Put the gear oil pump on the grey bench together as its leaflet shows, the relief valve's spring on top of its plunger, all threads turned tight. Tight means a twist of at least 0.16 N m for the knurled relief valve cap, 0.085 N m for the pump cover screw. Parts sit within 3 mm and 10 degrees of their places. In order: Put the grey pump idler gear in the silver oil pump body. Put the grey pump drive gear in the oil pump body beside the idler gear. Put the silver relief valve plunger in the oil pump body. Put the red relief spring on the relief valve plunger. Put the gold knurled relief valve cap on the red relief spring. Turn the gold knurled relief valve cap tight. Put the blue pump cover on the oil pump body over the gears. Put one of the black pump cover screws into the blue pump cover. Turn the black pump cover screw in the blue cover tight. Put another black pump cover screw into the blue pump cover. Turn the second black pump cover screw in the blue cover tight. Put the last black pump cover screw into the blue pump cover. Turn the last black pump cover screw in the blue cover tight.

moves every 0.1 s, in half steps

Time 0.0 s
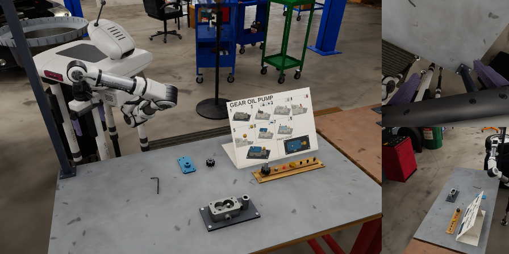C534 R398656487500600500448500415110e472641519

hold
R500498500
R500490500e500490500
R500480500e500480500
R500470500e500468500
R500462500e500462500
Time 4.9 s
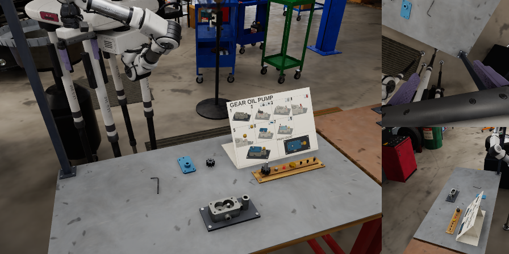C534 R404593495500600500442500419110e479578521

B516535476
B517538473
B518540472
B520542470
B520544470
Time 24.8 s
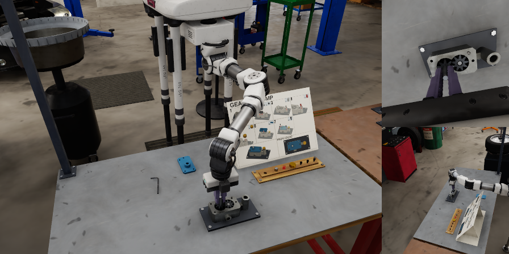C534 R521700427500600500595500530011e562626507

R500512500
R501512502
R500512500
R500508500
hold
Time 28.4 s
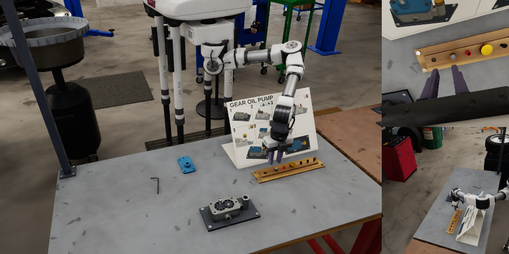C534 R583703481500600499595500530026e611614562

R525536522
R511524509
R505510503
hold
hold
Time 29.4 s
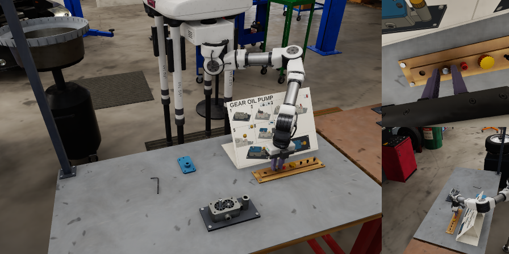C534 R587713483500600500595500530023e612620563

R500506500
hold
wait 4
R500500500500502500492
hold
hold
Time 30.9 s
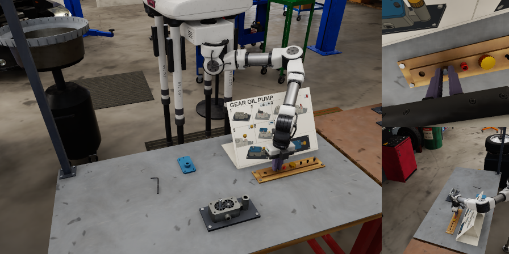C534 R587714483500600500596500529013e612621563

R500468500
R499444498
R498426494
R493412490
R484402480
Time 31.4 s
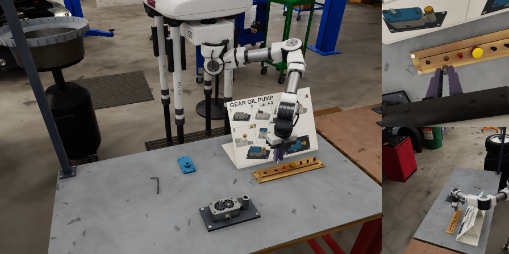C534 R586697482500600499596500529013e611613565

R472404466
R457418450
R444442434
R434470421
R431494415
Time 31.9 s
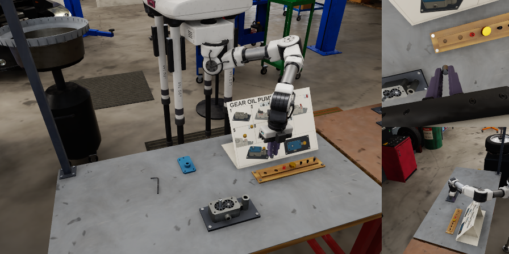C534 R573682467500600500596500529013e605606553

R429512416
R429518416500500500500
R429520416
R430522418
R433528421
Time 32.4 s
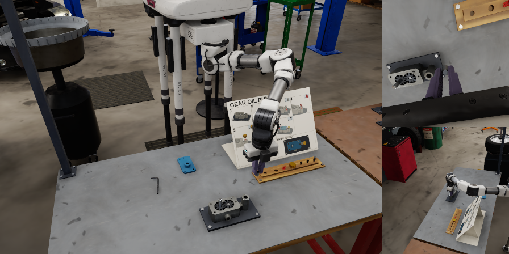C534 R557686449500600501596500529013e592612530

R439532428
R447536438
R462538454
R478536473
R490528486
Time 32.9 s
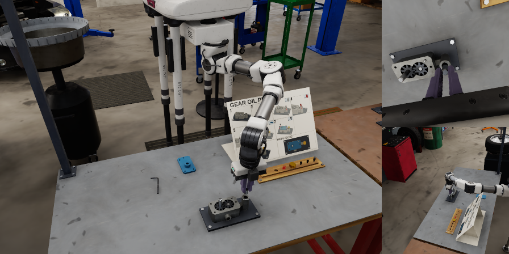C534 R545695435500600500596500529013e579620517

R496514495
hold
hold
hold
R502504499
R504510499502498499500
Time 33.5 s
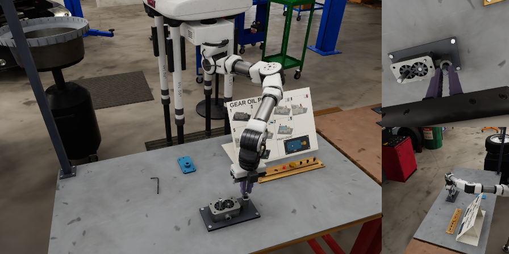C534 R545697434500600500596500529013e579621517

R502512499
R500512500
R500512500
R500512500
R500512500
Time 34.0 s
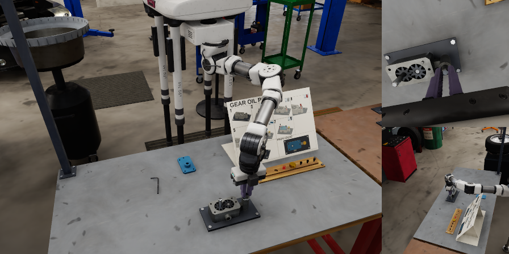C534 R545700434500600501595500530013e578623516

R500512500
R500512500
R500510500
hold
hold
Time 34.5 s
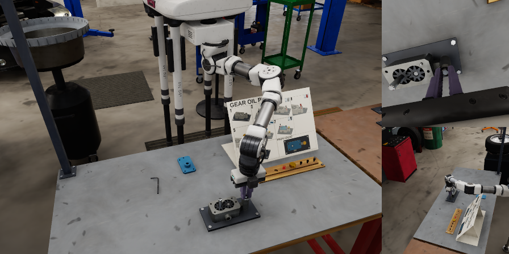C534 R545702434500600501595500530013e578624516

hold
R500500500500500500510
hold
hold
hold
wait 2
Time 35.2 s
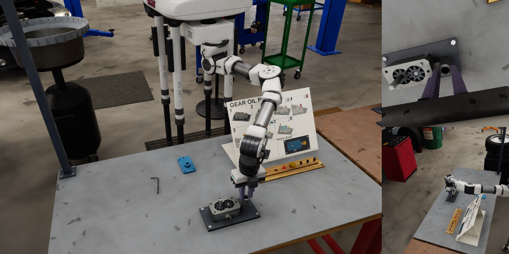C534 R545702434500600501595500530023e578624516

R501494502
R503476503
R512460513
R532458533
R552470554
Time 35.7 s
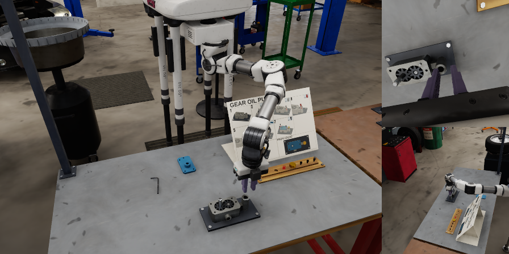C534 R549695439500600500595500530023e581620519

R567486571500500500500
R573500577
R576510579
R576514579500500500500
R576516581
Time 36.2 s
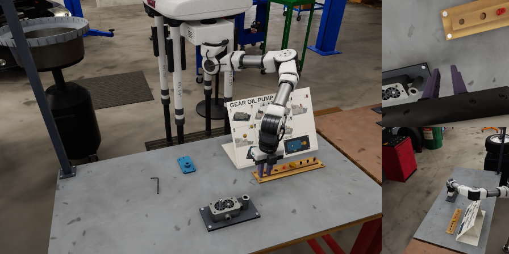C534 R568696458500600500595500530023e598615537

R576516581
R576516579
R575516577
R573518577
R568522573
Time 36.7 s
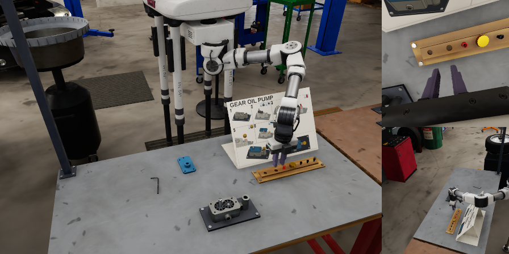C534 R587701477500600500595500530023e609613558

R559524563
R547526549
R532528535
R518526520
R509516510
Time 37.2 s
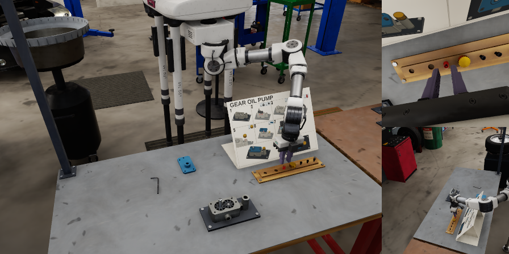C534 R596707486500600500595500530023e613615569

hold
hold
hold
R501516498
R501530498
R499536498
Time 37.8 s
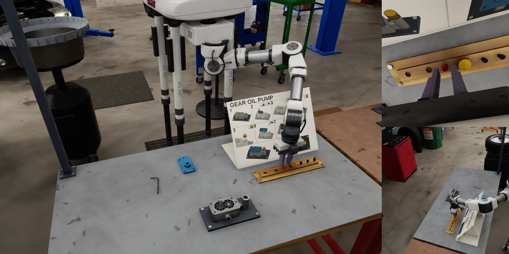C534 R596711486500600500595500530023e613617568

R499528498
R500516500
hold
hold
R500500500500500500496
hold
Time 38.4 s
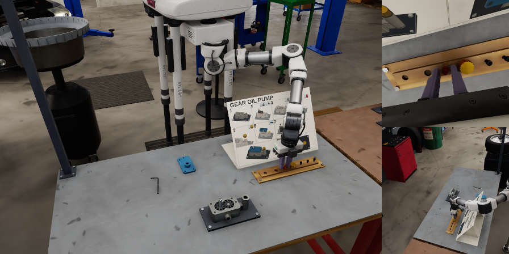C534 R596714486501600500595499530022e613619567

R500500500500500500496
R500500500500500500496
hold
R500500500500500500496
hold
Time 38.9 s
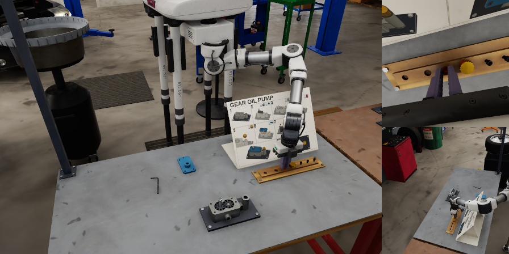C534 R596714486501600500595499530011e613619567

R500500500500500500497
hold
R500500500500500500497
R500496500
R500478500
R500452500
R497426497
R493408491
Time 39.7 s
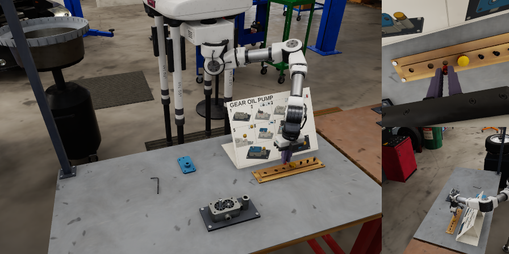C534 R596703486501600500595499530011e613615569

R482398480
R471398469
R453412451
R438434434
R424466421
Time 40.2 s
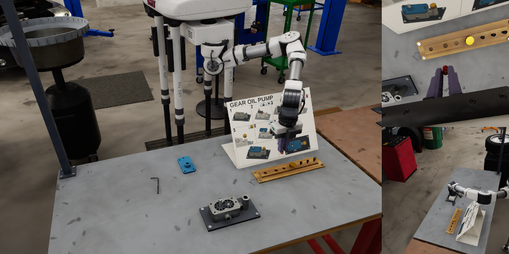C534 R585682475501600500596499530011e608604562

R419492417
R418510415
R418516415
R418518415
R416520415
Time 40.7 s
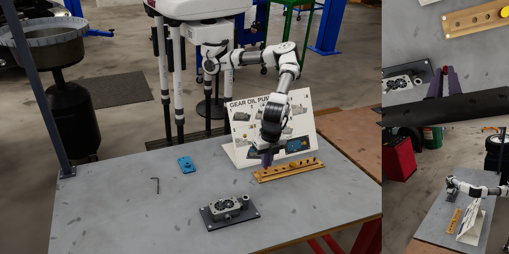C534 R564685454500600501596500530011e597608539

R419522417
R422526420
R433532429
R442538441
R462540461
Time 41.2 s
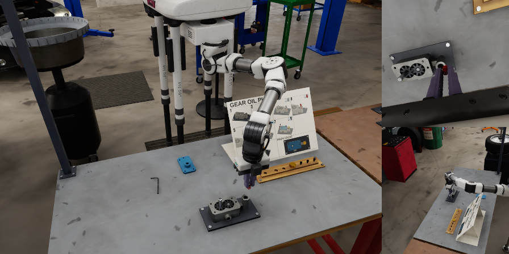C534 R546692436500600501596500530011e581616520

R479538477
R493522490
hold
hold
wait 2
R500502500
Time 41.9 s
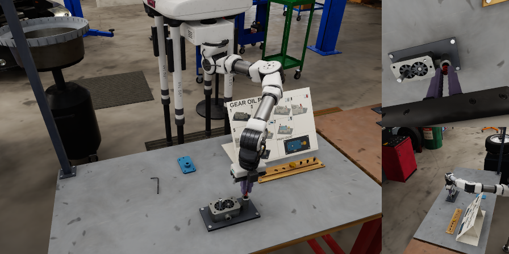C534 R545696435500600500596500530011e578619517

R500504500
R502508499
R501512498
R499514498
R498514501
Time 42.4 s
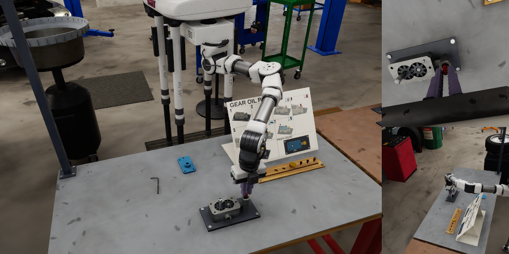C534 R545698434500600500595500530011e578621516

R500512500
R500512500
R500512500
R500514500
R500512500
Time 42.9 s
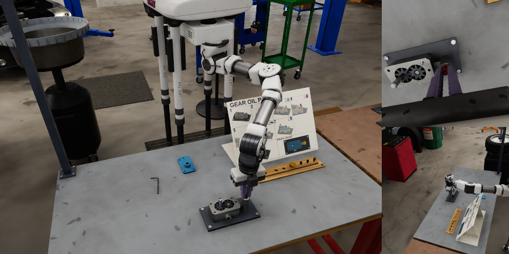C534 R545701434500600500595500530011e578622516

hold
hold
hold
R500500500500500500526
hold
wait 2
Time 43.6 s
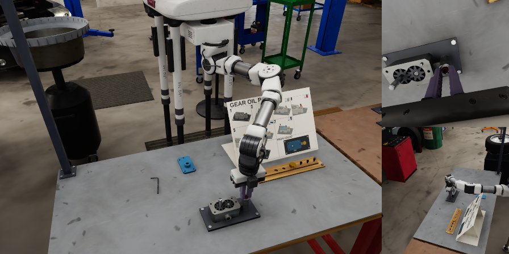C534 R545702434500600500595500530022e578623516

hold
hold
R501494502
R505476505
R514458513
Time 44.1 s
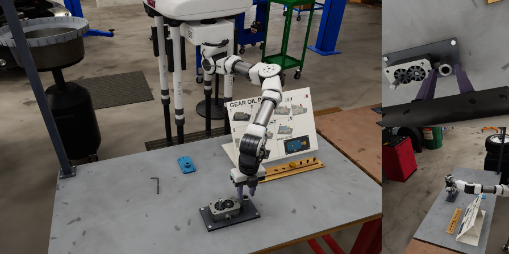C534 R545701434500600500596500530037e578622516

R538456533
R561470556
R580486571
R584500578
R587510582
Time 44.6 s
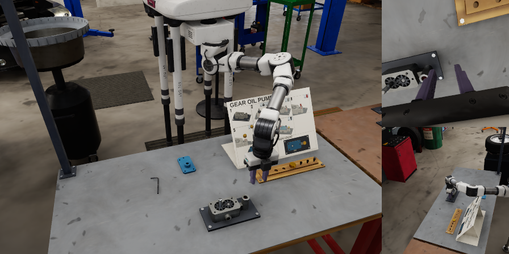C534 R560694448500600500595500530037e592615530

R587516582
R589516581
R589516581
R589516581
R587518582501500502500
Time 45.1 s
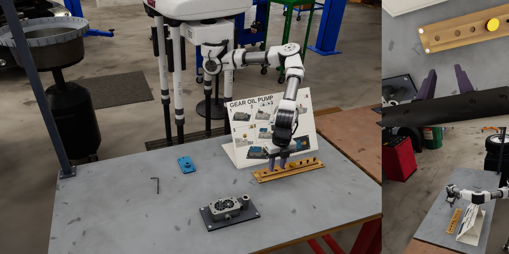C534 R582698468500600500596500530037e606613551

R587518582
R584520578
R576524570
R562528558
R544530540
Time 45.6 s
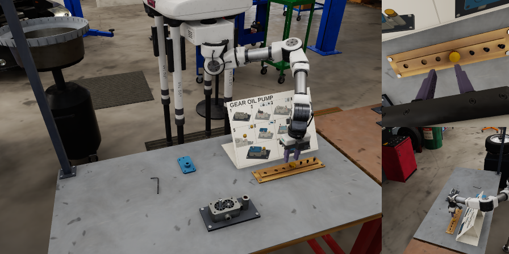C534 R602704486500600500596500530037e613614570

R528528526
R513518511
hold
hold
R500504500
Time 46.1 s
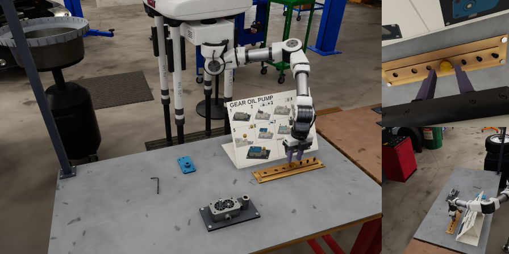C534 R606708489500600500595500530037e614615573

R502518499
R501532498
R501536498
R500530500
R500516500
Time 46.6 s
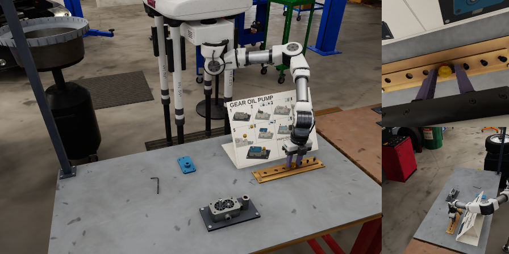C534 R606714489500600500595500530037e614619571

hold
R500500500
hold
hold
R500500500500500500463
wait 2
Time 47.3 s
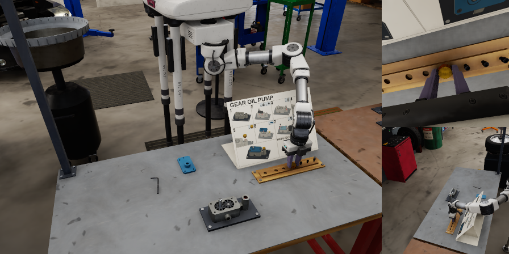C534 R606715489500600500595500530028e614620571

hold
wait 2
R500488500
R500466500
R499436498500494500500
R496412495500486500500
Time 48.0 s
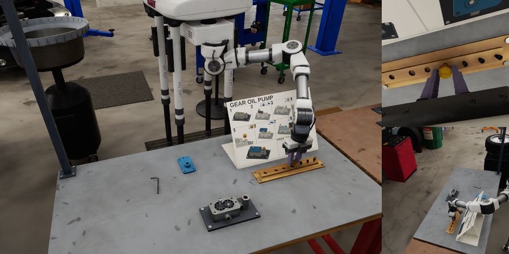C534 R606709489500600500595500531026e614616573

R488398487500480500500
R475392478500478500500
R458400462500476500500
R441414446500474500500e484478457
R427440433502474499500e485504438
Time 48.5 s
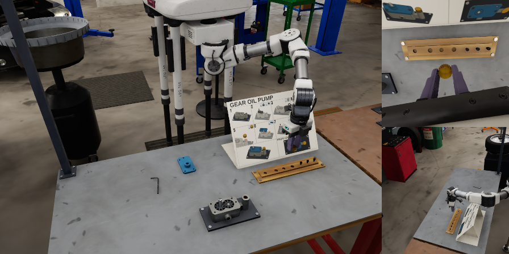C534 R598684482500600500587500549026e610604569

R419468425502474499500e481512422
R413490418500474500500
R411500417500474500500
R409504417500474500500
R409504417499474498500
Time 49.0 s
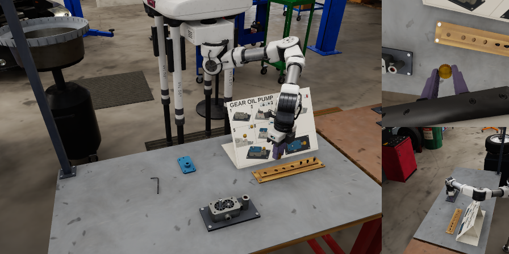C534 R577680462500600501574500567026e602606547

R409506417498474499500
R411508419498474499500
R414516420498474501500
R414526422500476500500
R425542432500478500500
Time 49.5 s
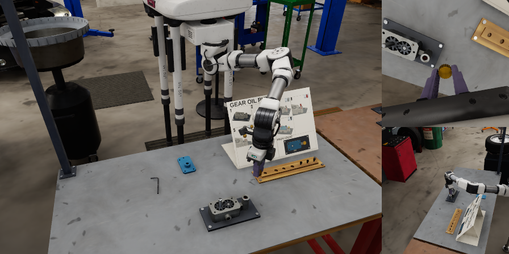C534 R554683442500600501557500582026e586610525

R442556448499480498500
R464560466498484499500
R481556484498490501500
R494538493
R499518498
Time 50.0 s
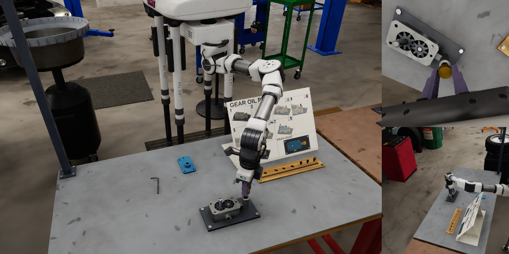C534 R545696435500600500547500588026e578619517

hold
hold
hold
R502500499
R500504500
R500508500
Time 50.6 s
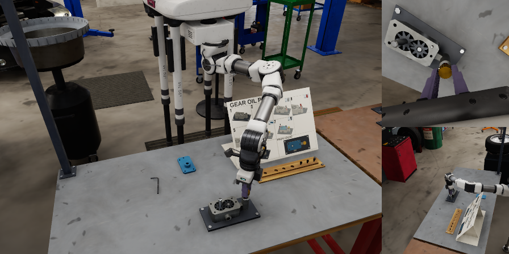C534 R545697434500600500547500588026e578619516

R500512500
R500512500
R501512502
R501512502
R500512500
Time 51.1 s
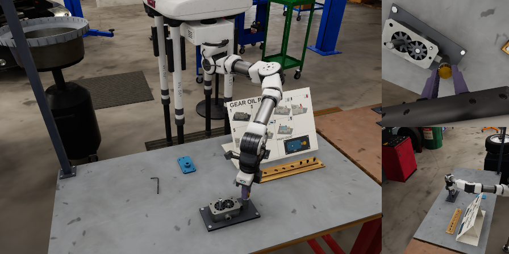C534 R545700434500600500547500588026e578621516

R500512500
R500500500500500500500
hold
hold
hold
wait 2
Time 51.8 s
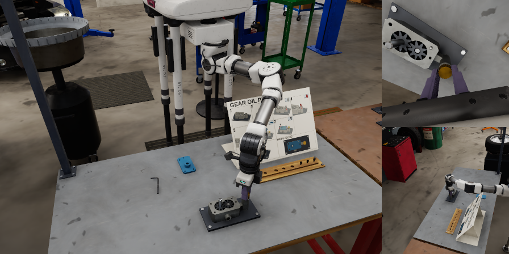C534 R545700434500600500547500588026e578621516

R501500502502548499500
R499500502502598499500
R499500502502626499500
R499500502502628501500
R501500502502630501500
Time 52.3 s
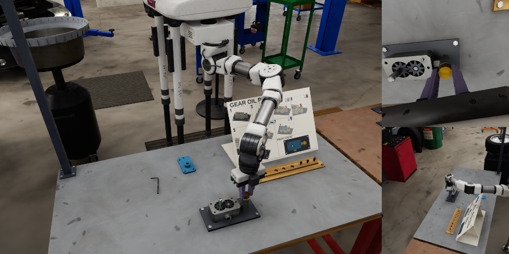C534 R545701434500600499595500532026e579623516

R501500502502630501500
R501500502501630502500
R501500502501630502500
R501500502502630501500
R501500502502630501500
